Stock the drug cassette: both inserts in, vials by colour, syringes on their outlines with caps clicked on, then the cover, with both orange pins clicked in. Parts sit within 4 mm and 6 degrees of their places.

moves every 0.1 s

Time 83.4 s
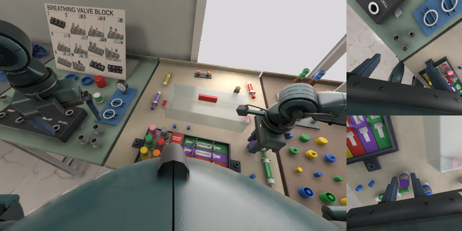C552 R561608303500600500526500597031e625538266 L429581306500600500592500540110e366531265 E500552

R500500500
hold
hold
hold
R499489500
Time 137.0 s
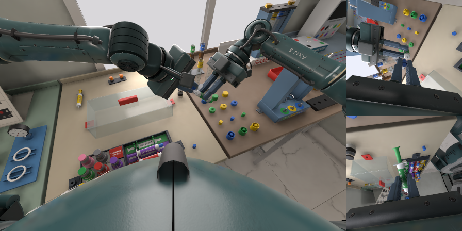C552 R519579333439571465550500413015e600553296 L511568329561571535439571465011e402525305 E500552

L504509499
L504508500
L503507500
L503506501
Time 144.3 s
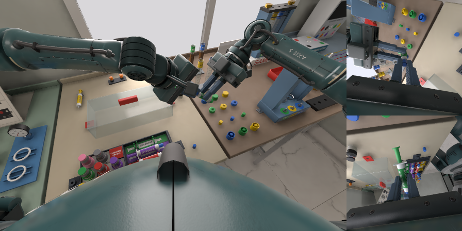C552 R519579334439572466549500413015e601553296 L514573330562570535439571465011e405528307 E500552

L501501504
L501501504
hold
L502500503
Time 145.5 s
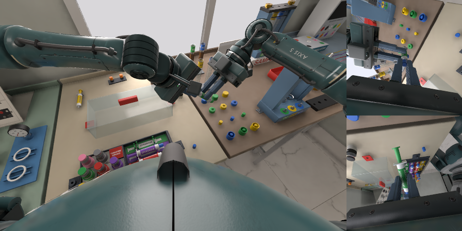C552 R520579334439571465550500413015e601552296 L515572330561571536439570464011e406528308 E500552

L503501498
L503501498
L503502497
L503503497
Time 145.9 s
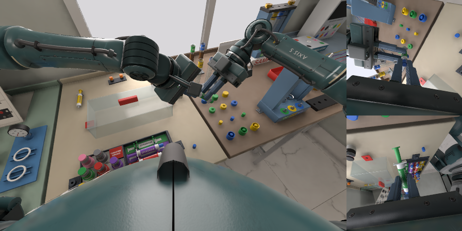C552 R520579333440571464551500414015e601553296 L515573329561571536439571465011e406528308 E500552

L502503497
L502503497
L502503497
L501504497
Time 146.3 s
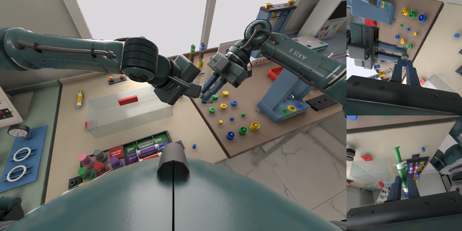C552 R520579333440571464551500414015e601553296 L515573329561570536439571465011e406528307 E500552

L501505497
hold
L500504498
L500505498
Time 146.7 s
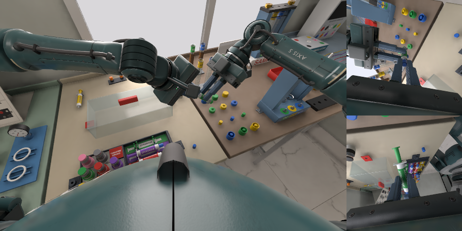C552 R519579333440572464551500414015e600553296 L514573329561570536439571465011e405529307 E500552

L500505499
L499505499
L499505500
L499505501
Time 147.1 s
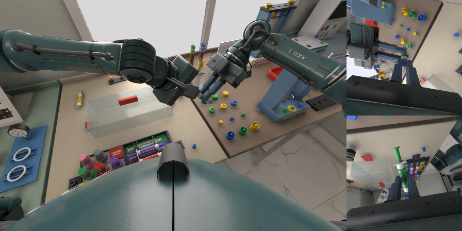C552 R519579333440572465550500414015e600553296 L514573329562570536439572465011e405529307 E500552

L499505501
L499506502
L498505502
L498505502
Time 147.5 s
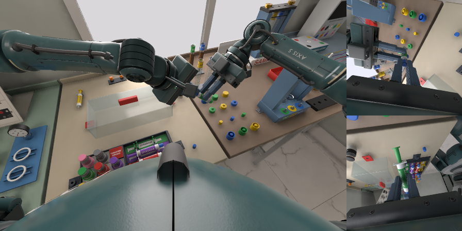C552 R519579334440572465550500413015e600553296 L514573329562570535440572465011e404529307 E500552

L498505503
L499505504
L499504504
L498503504
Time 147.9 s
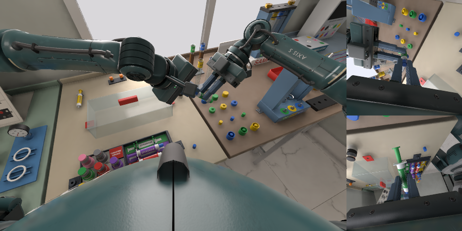C552 R519579334439572466549500413015e600553296 L514573330562570535439571465011e404529307 E500552

L499503504
L499503505
L500503505
L500502505
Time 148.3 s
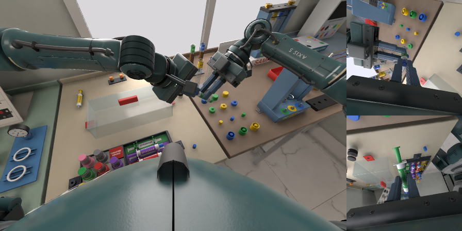C552 R519579334439572466549500413015e601552296 L514573330562570534439571465011e404529307 E500552

L500501504
hold
L501501504
L502501503
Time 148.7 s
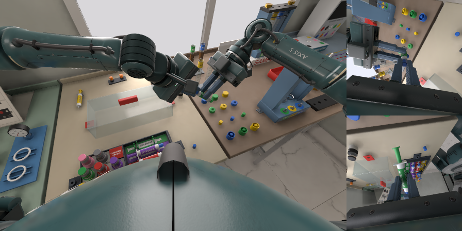C552 R519579334439571466549500413015e601552296 L514572330562571534439571465011e405528307 E500552

L502500503
L502500503
L503500502
L503500501
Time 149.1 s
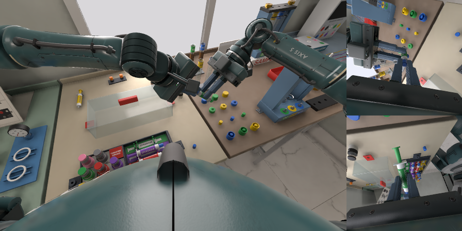C552 R520578334439571466549500413015e601552296 L514572330561571535439570464011e405528307 E500552

L504500501
L504500500
L504500499
L504500499
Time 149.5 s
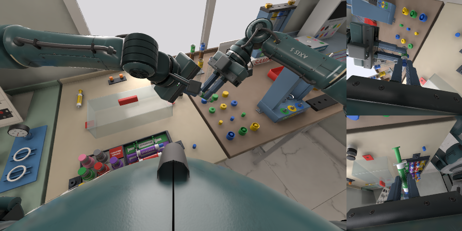C552 R520578334439571465550500413015e601552296 L515572330561571536439570464011e406528307 E500552

L504500498
L504500498
L504501497
L504501497
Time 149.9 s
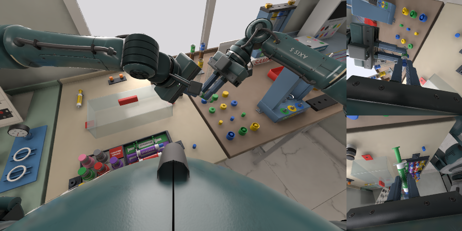C552 R520578333439571465551500414015e601552296 L515572329560571536439570464011e406528308 E500552

L504502496
L504502496
L504502496
L503503495
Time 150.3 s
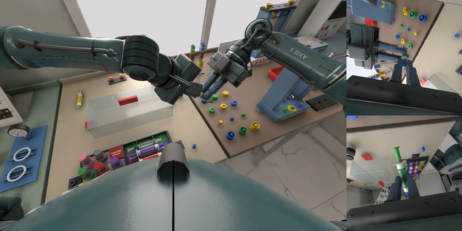C552 R520579333440571464551500414015e601552296 L515572329560571537439571464011e406528308 E500552

hold
L503503495
L503504495
hold
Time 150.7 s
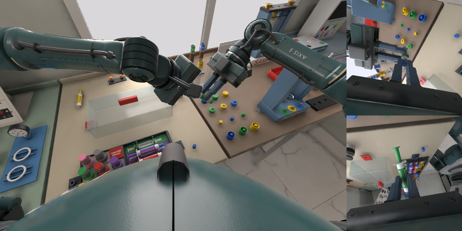C552 R520579333440571464552500414015e601553296 L515572329561570537439571465011e406528308 E500552

L502505495
L502505495
L501505495
L501505496
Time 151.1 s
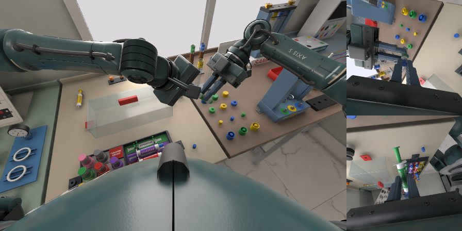C552 R519579333440572464551500414015e600553296 L514573328561570537439571465011e405529307 E500552

L501505497
L501504499
L502504500
L502503500
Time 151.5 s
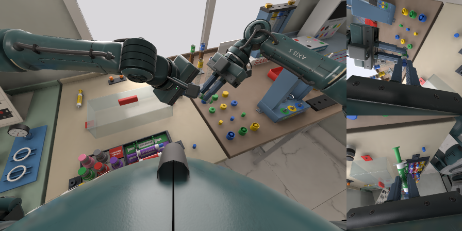C552 R519579333440572465551500414015e600553296 L514573329561570536439571465011e405529307 E500552

L501503499
L501504498
L501504499
hold
L501503500
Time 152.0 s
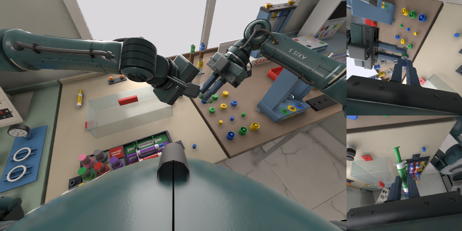C552 R519579333440572465550500414015e600553296 L514573329562570536439571465011e405529307 E500552

hold
L501504499
L500506498
L499506498
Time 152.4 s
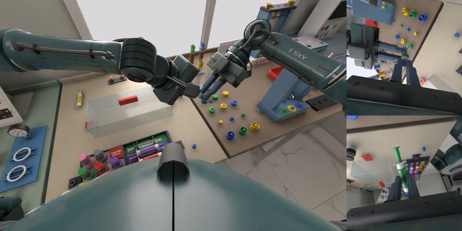C552 R519579333440572465550500414015e600553296 L514573329562570536439572465011e405529307 E500552

L499505499
L501504500
hold
L501503500
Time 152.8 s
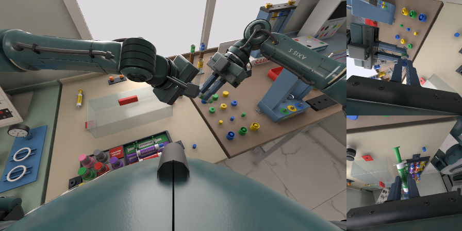C552 R519579333440572465550500414015e600553296 L514573329562570536439571465011e405529307 E500552

L501503500
hold
L500504500
L499505500
L498506499
L498506500
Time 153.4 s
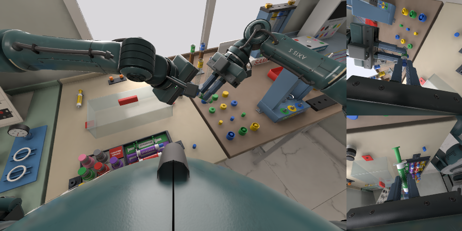C552 R519579333440572465550500413015e600553296 L514573329562570536439572465011e404529307 E500552

L498506501
L498506502
L497506502
L497506503
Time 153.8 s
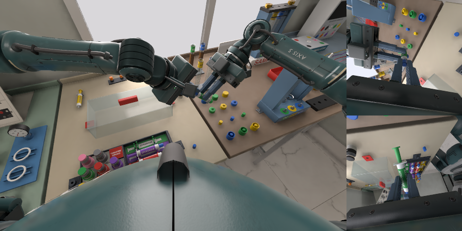C552 R519579334440572466550500413016e600553296 L514573329563570535440572466011e404529307 E500552

L498505503
L498505504
L497504505
L498504504
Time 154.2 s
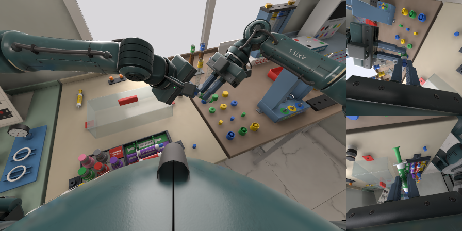C552 R519579334439572466549500413016e600553296 L513573330563570535439572465011e403529306 E500552

L500504502
hold
L500503502
L500503502
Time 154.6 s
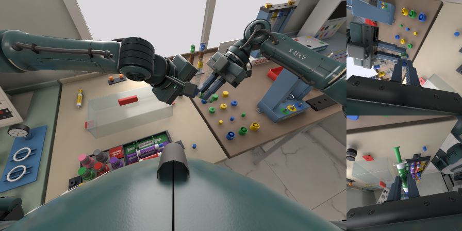C552 R519579334439572466549500413016e600553296 L514573330562570535439571465011e404529307 E500552

hold
hold
L497500500
L494497498
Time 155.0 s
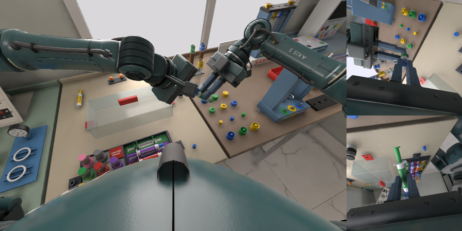C552 R519578333439571465550500413016e600553296 L513572329562570535439571465011e404529307 E500552

L492496498
L492495498
hold
L497498500
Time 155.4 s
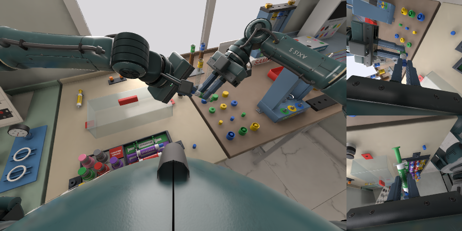C552 R519578333439571465550500413016e600553296 L511571329561571535439571465011e402528305 E500552

hold
hold
L503501499
L506503499
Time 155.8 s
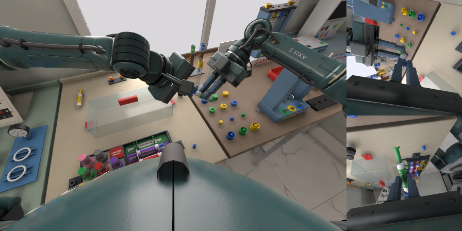C552 R519578333439571465550500413016e601553296 L512571328561571535439571465011e402528306 E500552

L507504500
L506504501
L505504502
L504504502
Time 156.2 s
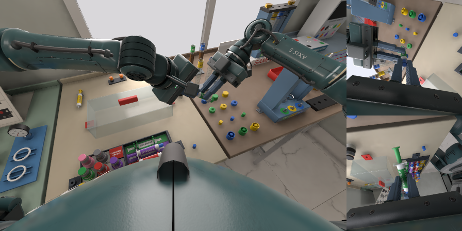C552 R519579333439571465550500414015e601553296 L514573329561571536439571464011e405529307 E500552

hold
hold
hold
L497497497
L494493495
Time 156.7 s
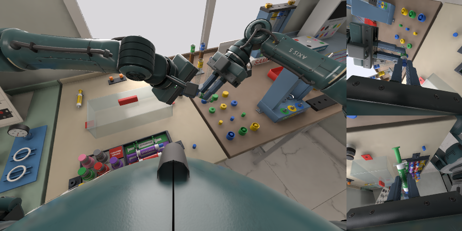C552 R519578333439571465550500414015e600553296 L513572329561571536439571465011e404529307 E500552

L495494496
hold
hold
L502503501
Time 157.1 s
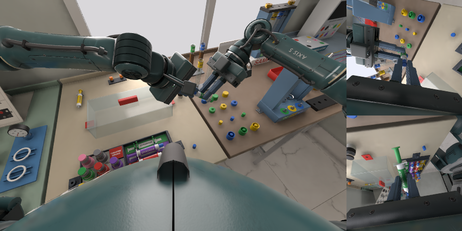C552 R519579333439571465550500413015e600553296 L512571328561571535439571465011e403528306 E500552

L503506502
L504507503
L505506503
L504505503
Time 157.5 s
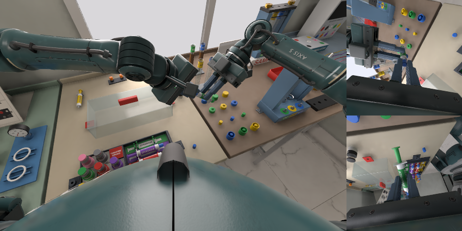C552 R520579334440572465549500413015e601553296 L514572328561571535439571465011e404529307 E500552

hold
hold
L504507502
L506509503
L507510504
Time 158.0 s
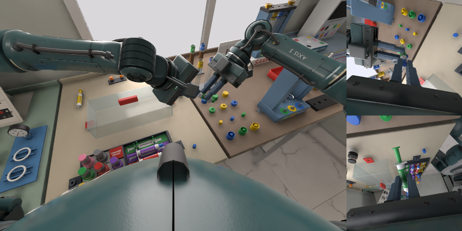C552 R521580334440573466549499413015e601552296 L514573329561570536439571465011e405529307 E500552

L508511504
L507510504
hold
hold
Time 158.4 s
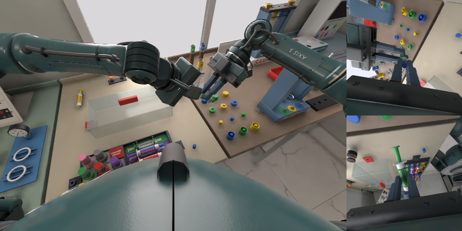C552 R520580334440572465550500413016e601552296 L516575330562570535439571465011e406531308 E500552

hold
L499501499
L496498498499501500500
L496498498497505497500
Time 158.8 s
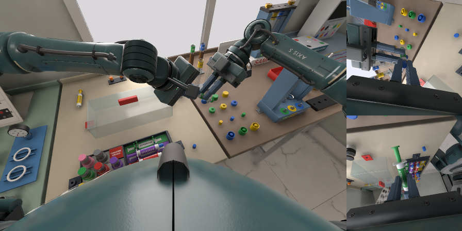C552 R519579333439571465550500414015e600553296 L515574329563570534439571465011e405530307 E500552

L498499500496508493500
L498499501496508492500
L499499501496507493500
L499499501498505496500
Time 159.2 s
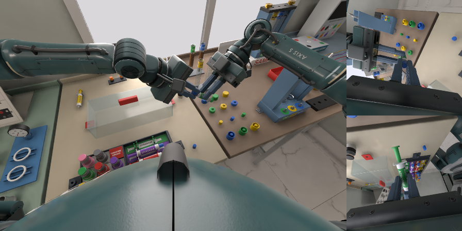C552 R519579333439571465550500413015e601553296 L514573329572565523443575467011e400533305 E500552

hold
hold
L499500500500499501500
hold
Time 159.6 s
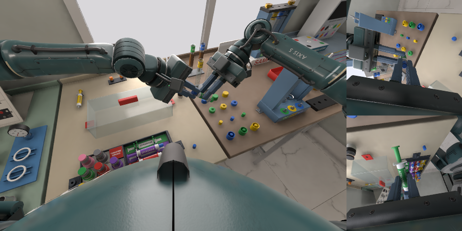C552 R519579333439571465550500413015e600553296 L514573329573565521443576468011e399534304 E500552

hold
L502503502
L505506504
L506508505
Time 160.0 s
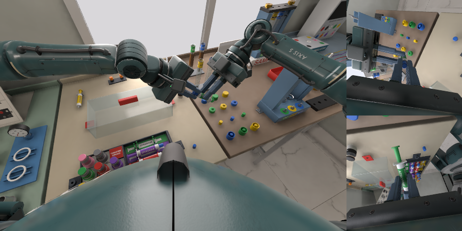C552 R520579334439572465549500413015e601553296 L515574330573565521443575468011e400534305 E500552

L507508505
L508509505
L508509505
Le509499504
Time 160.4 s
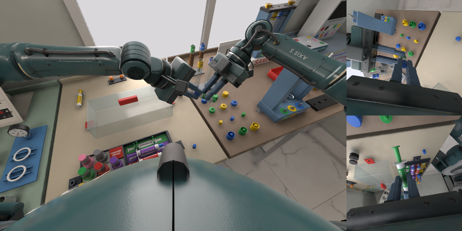C552 R521580335440573466549499413015e601552296 L517576331573565521443576468011e402535306 E500552

L505507504
hold
hold
L501503501
L497499499
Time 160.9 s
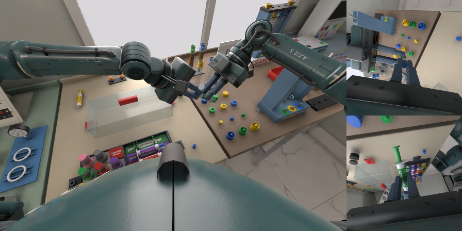C552 R521580334440573466549499413015e601552296 L517576330573565521443576468011e402534306 E500552

L495496497
L494496497
L496497498
hold
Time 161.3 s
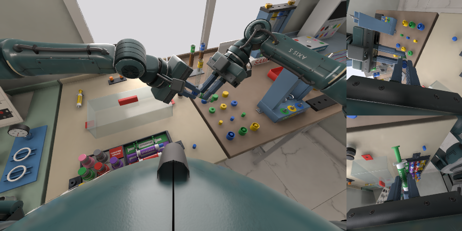C552 R519579333439571465550500413015e600553296 L515574329573565522443575468011e400533305 E500552

hold
hold
L499500500500500500510
L500500500500500500507
L500500500
